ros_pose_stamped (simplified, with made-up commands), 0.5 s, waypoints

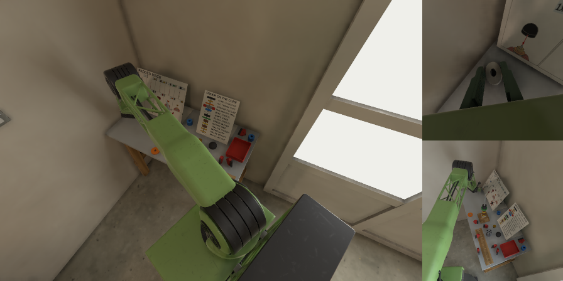R 1169 -184 12, 68 -29 -67, -39 -92 0, 31. Base. Camera -7 143 1066, 43 -42 -80, -70 -71 0
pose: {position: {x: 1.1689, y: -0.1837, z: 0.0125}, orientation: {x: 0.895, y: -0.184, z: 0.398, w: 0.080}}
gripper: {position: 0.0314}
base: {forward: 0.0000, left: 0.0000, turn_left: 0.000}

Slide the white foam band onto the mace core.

pose: {position: {x: 1.0451, y: -0.1983, z: 0.1687}, orientation: {x: 0.869, y: -0.281, z: 0.388, w: 0.123}}
gripper: {position: 0.0276}
